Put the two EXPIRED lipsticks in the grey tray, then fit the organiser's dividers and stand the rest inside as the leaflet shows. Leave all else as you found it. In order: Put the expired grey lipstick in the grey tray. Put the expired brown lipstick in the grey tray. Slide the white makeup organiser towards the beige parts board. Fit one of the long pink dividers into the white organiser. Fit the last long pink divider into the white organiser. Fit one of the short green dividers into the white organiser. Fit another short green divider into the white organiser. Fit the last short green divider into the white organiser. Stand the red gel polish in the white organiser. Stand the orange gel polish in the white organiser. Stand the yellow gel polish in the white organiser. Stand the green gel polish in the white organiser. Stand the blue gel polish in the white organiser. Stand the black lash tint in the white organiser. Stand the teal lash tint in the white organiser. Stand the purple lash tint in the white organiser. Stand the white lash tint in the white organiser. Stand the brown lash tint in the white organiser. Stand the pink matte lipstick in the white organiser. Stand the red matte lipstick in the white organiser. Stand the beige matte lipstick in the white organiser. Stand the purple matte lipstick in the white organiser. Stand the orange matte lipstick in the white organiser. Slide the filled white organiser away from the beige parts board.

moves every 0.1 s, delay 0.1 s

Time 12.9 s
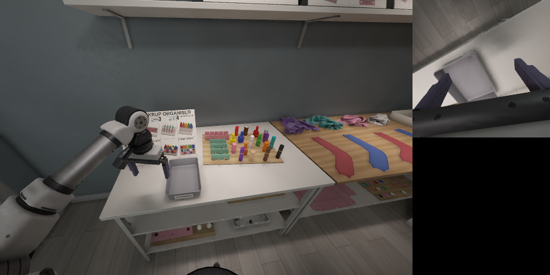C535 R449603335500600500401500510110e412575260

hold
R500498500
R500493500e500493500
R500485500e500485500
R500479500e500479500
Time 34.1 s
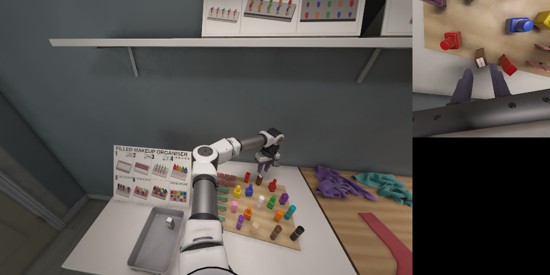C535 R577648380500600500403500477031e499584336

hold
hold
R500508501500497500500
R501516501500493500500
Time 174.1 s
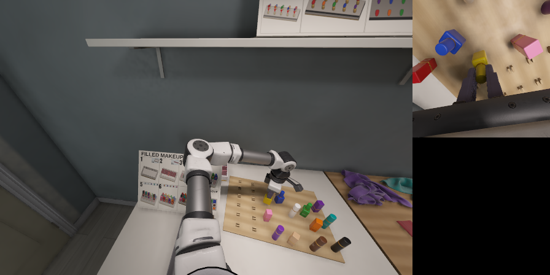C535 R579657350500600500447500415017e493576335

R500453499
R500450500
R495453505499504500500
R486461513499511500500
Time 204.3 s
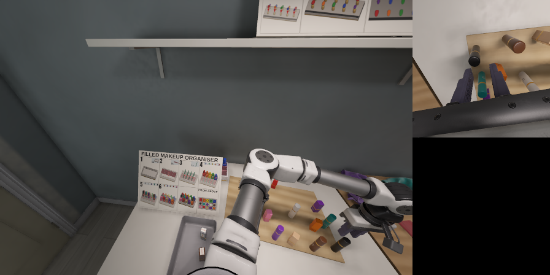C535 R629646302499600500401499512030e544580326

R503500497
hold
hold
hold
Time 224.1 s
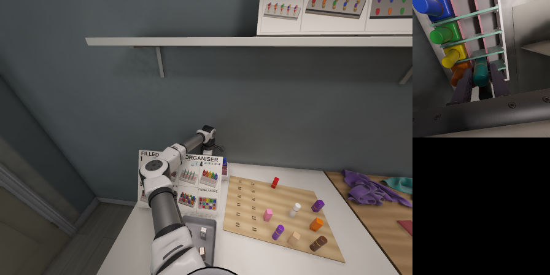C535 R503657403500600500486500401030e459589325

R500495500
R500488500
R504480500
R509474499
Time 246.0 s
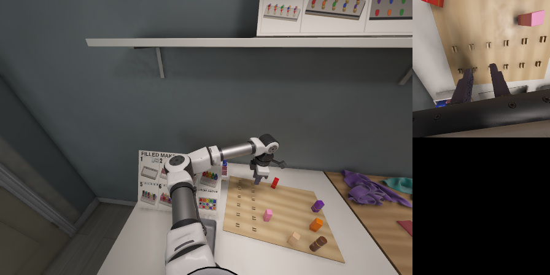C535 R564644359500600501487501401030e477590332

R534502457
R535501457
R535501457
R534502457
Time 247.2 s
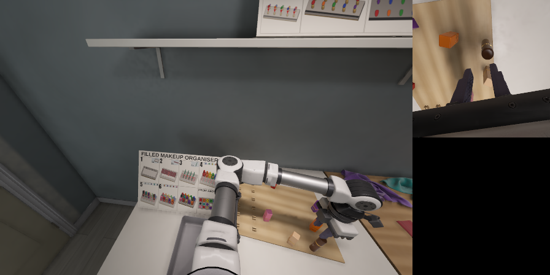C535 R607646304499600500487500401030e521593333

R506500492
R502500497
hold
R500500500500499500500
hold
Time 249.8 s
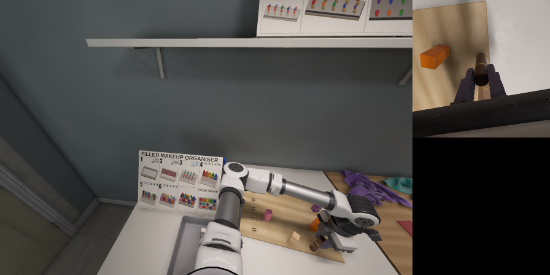C535 R610659301500600499488499401023e525599331

R500479500
R499465499e502486502
R499453500e501480503
R496448505e500476503
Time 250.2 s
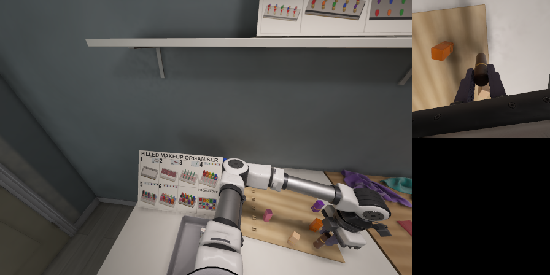C535 R609647301500600500488500401022e525595332

R491450511500501500500e491466505
R482461523e478464507
R474473534
R468486541
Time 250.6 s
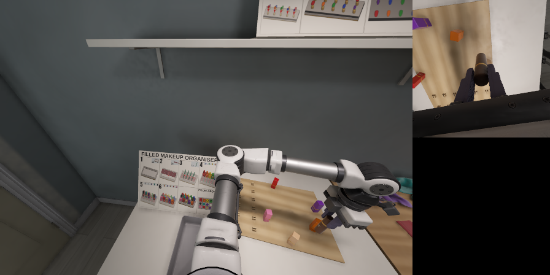C535 R604628308500600500487500401022e521582334

R467494544
R467499545
R466501545
R466503544
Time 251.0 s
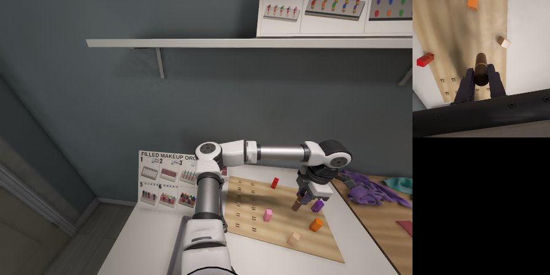C535 R590626327500600499488499401022e503580336

R466503544
R466502544
R466502545
R467503545
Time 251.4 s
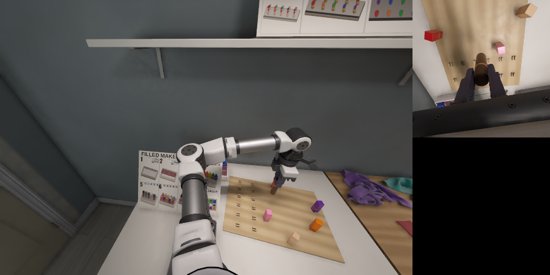C535 R575627347500600499487499401022e488581335

R467503544
R466502544e482503497
R466502544
R467502544500501501500
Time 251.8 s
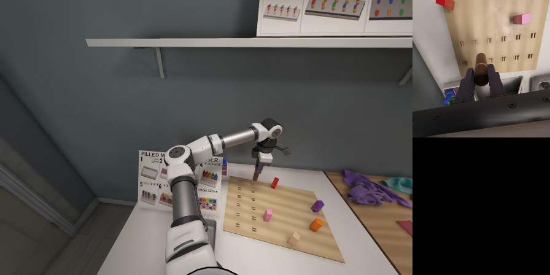C535 R560628366500600499487499401022e479581333

R467502544
R466502543
R464502542501500500500
R462502539
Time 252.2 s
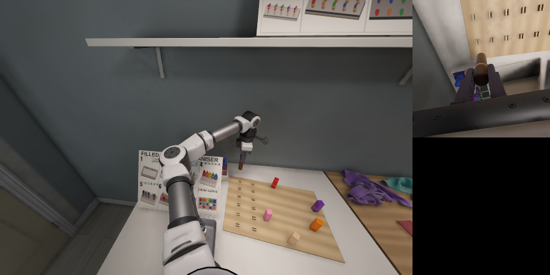C535 R545629385499600499487499401022e475581332

R463502534
R470502526
R479501517
R488500508
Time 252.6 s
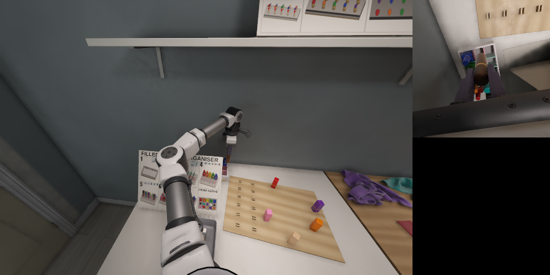C535 R531630398499600499486499401022e473580331

R494500503
R498500501
hold
hold
R501510500
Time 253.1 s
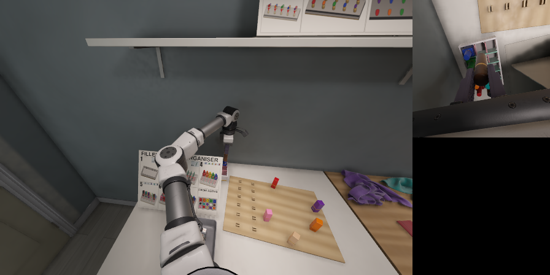C535 R528629400499600500486500401022e472580331

R501521501
R501531501
R500533500
R500529500
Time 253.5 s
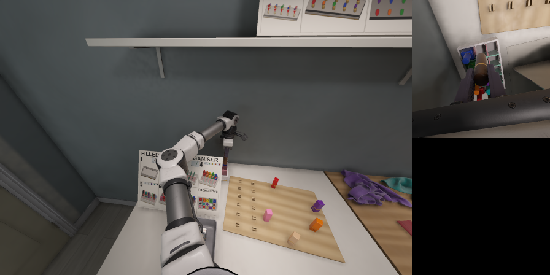C535 R529637400499600499486499401022e472583331

R500522500
R500518500
R500518500
R500520500
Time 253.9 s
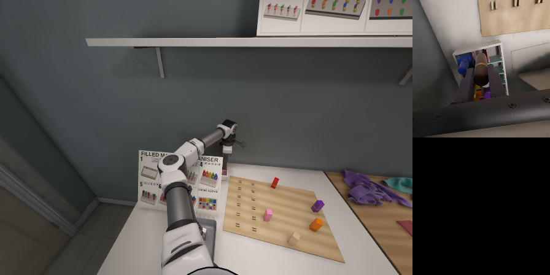C535 R529648400499600500486499401022e472589331

R500520500
R500515500e500511498
R500510500
R500505500
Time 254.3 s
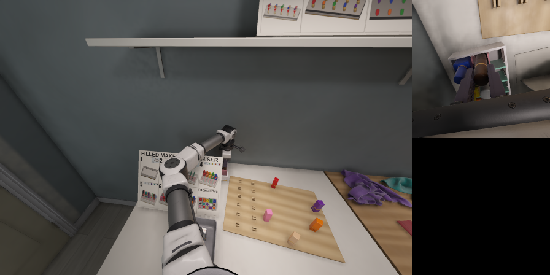C535 R529656400499600500486499401022e473593330

R500501500
hold
hold
R500501500500500500514
R500501500500500500508
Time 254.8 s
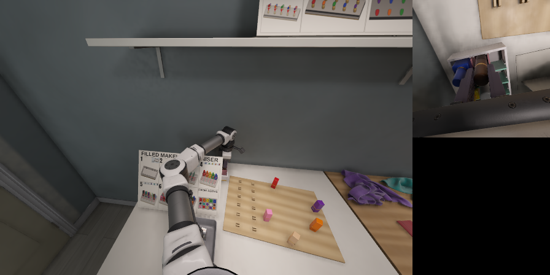C535 R529657400499600500486500401022e473594330

hold
hold
R500496500
R500488500
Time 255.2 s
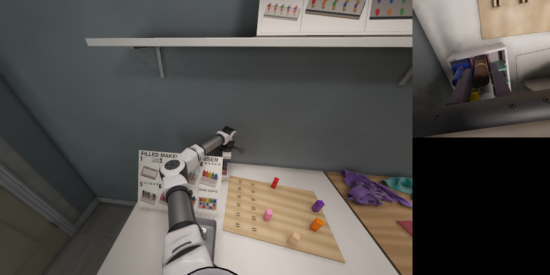C535 R529657400499600500486500401030e473594330

R501480499
R503473497
R511471492
R524474483
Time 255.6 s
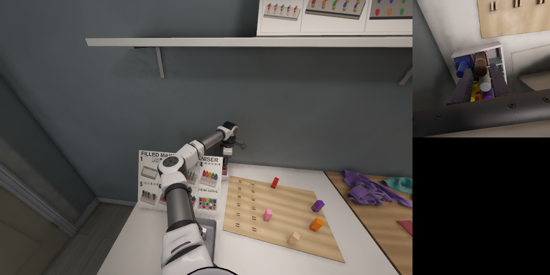C535 R530648399499600500487500401030e472590331

R533482471
R533492462500501500500
R530498456
R527501453
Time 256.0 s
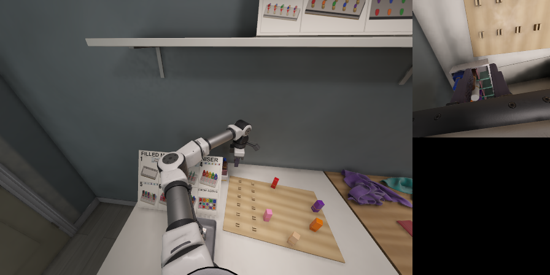C535 R543642386499600500486500401030e473587331

R525501451e497509498
R525501450e499507499
R525500451e504505501
R524501451499501500500
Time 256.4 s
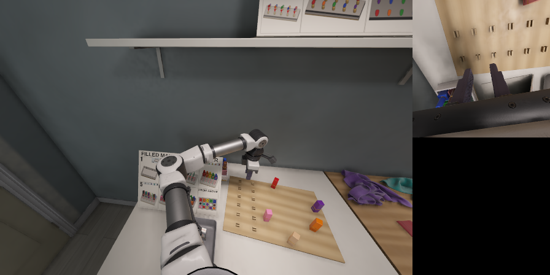C535 R554642364500600500486500401030e471589330

R525502450
R525503450
R524507452
R522513455
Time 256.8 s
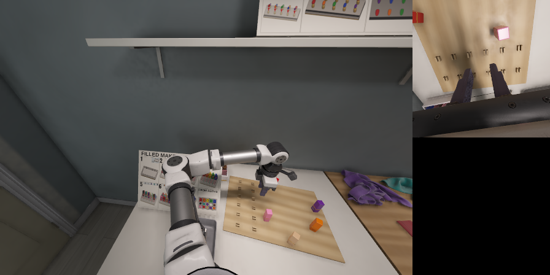C535 R565642343500600500485500401030e475591332

R517517465500501500500
R510519480
R505516491e504513499
R502509498
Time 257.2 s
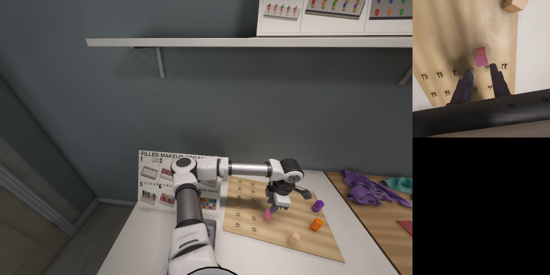C535 R571650330499600500484500401030e481594333

R500504500
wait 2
R500500500
hold
R500503500500499500500
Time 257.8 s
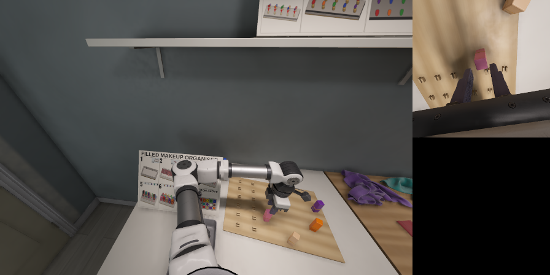C535 R571652329500600500484500401030e482597332

R500509500
R500515500500498500500
R500518500
R500518500
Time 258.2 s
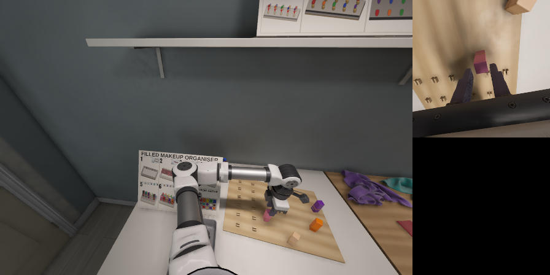C535 R571656329500600500486500401030e482598332

R500515500
R500510500
R500506500
R500503500
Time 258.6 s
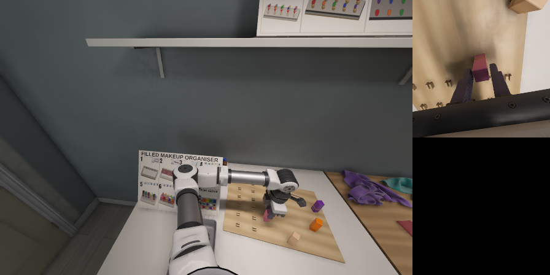C535 R571662329500600500486500401030e482601331

hold
hold
hold
R500500500500500500470
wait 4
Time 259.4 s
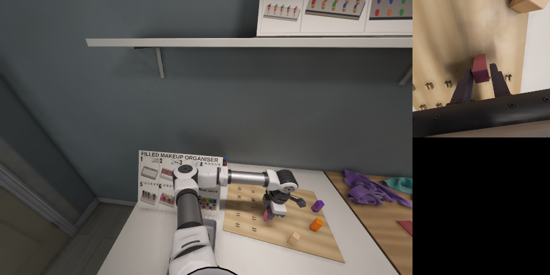C535 R571662329500600500486500401026e482602331

hold
R500495500
R500486500
R501473499
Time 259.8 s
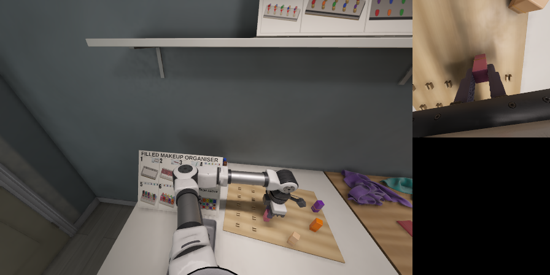C535 R571662329500600500486500401023e482601331

R500460499
R499452502
R496449506499499500500e498478503
R491456513499495500500e494479501
